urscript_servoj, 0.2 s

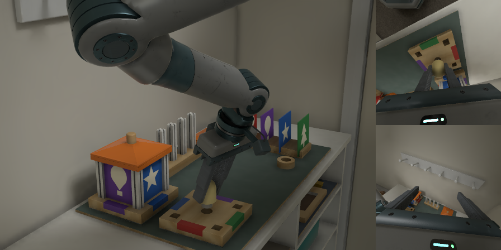R joints 68 25 -33 140 -122 100 43, 550 -36 623, 65 57 -50, 66 -75 0, 128. L joints 61 55 -115 126 20 -68 103, 443 291 80, 37 5 -93, -13 99 0, 37. Torso joints 875. Camera -307 895 577, 76 -56 -34, -60 -80 -1
servoj([1.1804, 0.4349, -0.5728, 2.4390, -2.1322, 1.7493, 0.7565]) # right
rq_move(0) # right
servoj([1.0581, 0.9530, -2.0000, 2.1964, 0.3442, -1.1892, 1.8053]) # left
rq_move(181) # left
set_torso([0.875])

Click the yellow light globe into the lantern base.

servoj([1.0512, 0.9482, -2.0031, 2.1842, 0.3361, -1.1812, 1.8094]) # left
rq_move(200) # left
